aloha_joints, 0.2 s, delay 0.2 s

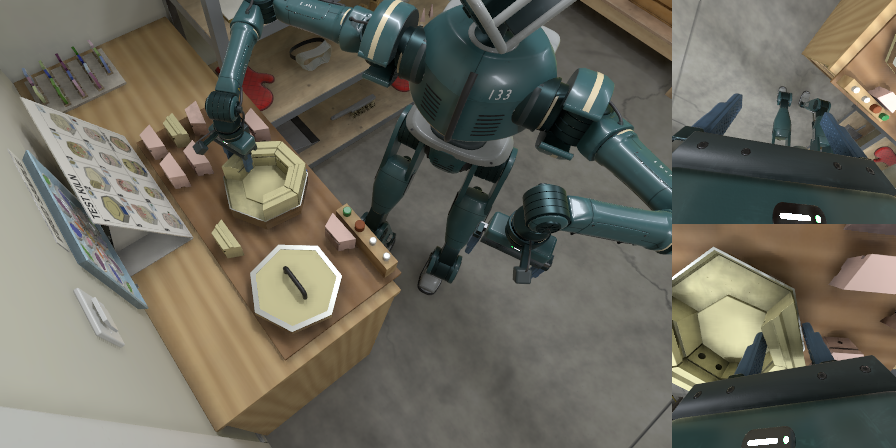R joints 69 91 -80 109 -93 80 -156, 348 -466 906, 0 0 -100, -11 -99 0, 50. L joints 105 53 -85 118 -74 100 -113, 380 201 1075, 0 0 -100, 0 -100 0, 110. Torso joints 396. Base. Camera 831 69 1872, -41 -21 -89, -48 88 2
[1.825, 0.921, -1.483, 2.055, -1.296, 1.752, -1.975, 1.00, 1.211, 1.594, -1.402, 1.905, -1.624, 1.391, -2.718, 0.46, 0.396, 0.000, 0.000, 0.000]

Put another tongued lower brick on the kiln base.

[1.825, 0.922, -1.483, 2.056, -1.296, 1.752, -1.975, 1.00, 1.236, 1.604, -1.367, 1.915, -1.603, 1.448, -2.720, 0.50, 0.396, 0.000, 0.000, 0.000]
